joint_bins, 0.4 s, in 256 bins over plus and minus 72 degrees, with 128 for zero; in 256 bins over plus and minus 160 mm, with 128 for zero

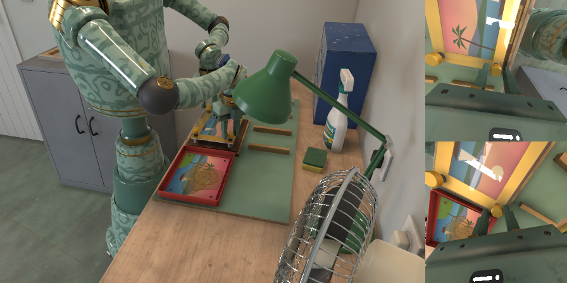R joints 59 24 -84 95 93 -103 -31, 400 -82 961, -2 1 -100, 74 68 -1, 32. L joints 50 32 -87 121 86 -111 32, 279 92 962, 0 -1 -100, -100 2 0, 32. Torso joints 485. Base. Camera 584 -968 1534, -22 80 -56, 97 26 -1

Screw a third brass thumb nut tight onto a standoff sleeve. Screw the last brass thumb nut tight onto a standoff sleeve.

127 128 130 127 128 127 125 30 127 128 128 128 127 128 125 30 129 128 128 128
